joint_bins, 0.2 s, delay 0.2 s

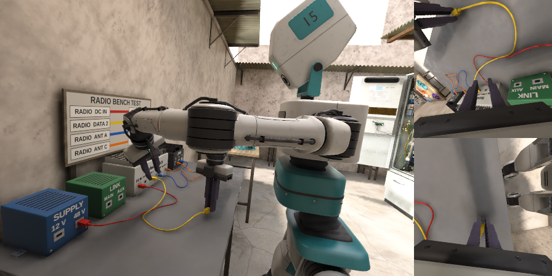R joints 72 2 -83 96 72 -96 23, 360 74 39, 1 4 -100, -93 36 0, 12. L joints 92 38 -95 75 121 -61 2, 583 97 142, 10 -60 -79, 48 73 -49, 29. Torso joints 381. Base. Camera 230 774 397, 22 -96 -14, -97 -24 8

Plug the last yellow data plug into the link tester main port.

125 150 134 129 125 159 56 0 128 130 127 132 125 131 133 57 128 128 128 128
